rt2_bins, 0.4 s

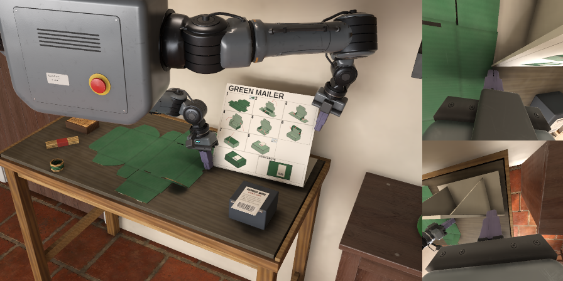R 469 -522 223, 6 21 -98, -22 -95 -22, 0. L 423 -164 34, -4 -25 -97, -31 -92 25, 0. Base. Camera -844 -468 927, 83 19 -52, 24 -97 2

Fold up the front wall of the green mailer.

0 128 130 127 130 129 128 255 126 130 124 127 128 128 241 128 128 128
